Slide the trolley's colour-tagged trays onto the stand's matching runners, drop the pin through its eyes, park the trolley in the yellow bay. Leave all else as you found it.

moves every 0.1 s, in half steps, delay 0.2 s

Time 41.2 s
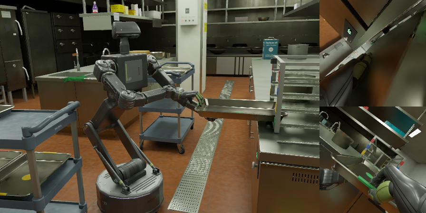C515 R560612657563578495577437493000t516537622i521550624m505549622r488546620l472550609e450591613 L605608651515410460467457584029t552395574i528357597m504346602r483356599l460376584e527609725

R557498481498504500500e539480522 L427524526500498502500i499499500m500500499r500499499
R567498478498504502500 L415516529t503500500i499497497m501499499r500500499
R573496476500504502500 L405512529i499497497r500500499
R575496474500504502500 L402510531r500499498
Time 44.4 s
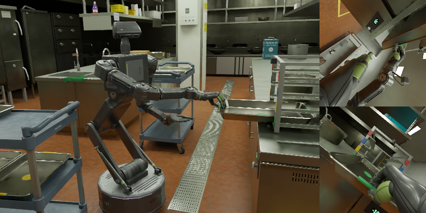C515 R593612646563577491576436489000t516537622i521549624m505549622r488547620l472550609e472584626 L533622674516409462464458584029t555396574i526356597m504347602r482355597l460376584e463632763

B553520500
B557522500
B558522500
B559522500
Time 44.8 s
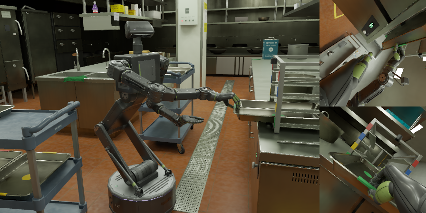C515 R615612639563577491576436489000t515536622i521549624m505548622r488547620l472550609e492584619 L555622667516409461464458584029t555396574i526356597m504347602r482355597l460376584e483632756

B556522500
B553521500
B547518500
B540515500
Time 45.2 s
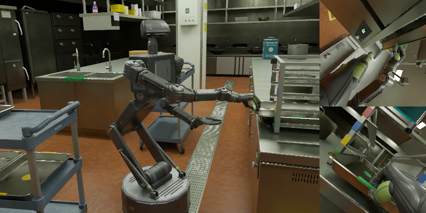C515 R641612630563577491576437489000t515536622i521548624m505548622r488547620l472550609e519583611 L582623658516409461464458584029t555396574i526356597m504347602r482355597l460376584e509632748

B530511500
Ri497473483 B521508500
B510504500
hold
